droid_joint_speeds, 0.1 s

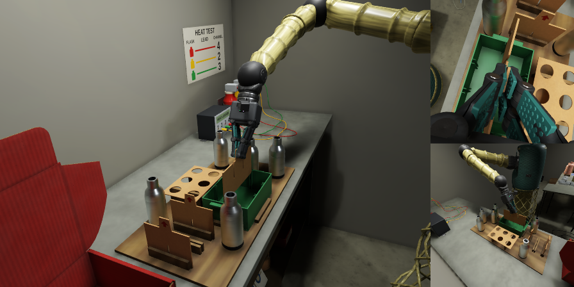R joints 110 49 57 112 102 40 -11, 732 -129 189, 20 45 -87, 91 -42 -1, 3. Torso joints 702. Camera 736 672 555, 7 -92 -39, -100 -5 -6

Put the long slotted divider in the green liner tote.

[-0.09, -0.04, -0.05, -0.03, -0.09, -0.10, 0.02, 1.00, 0.000]
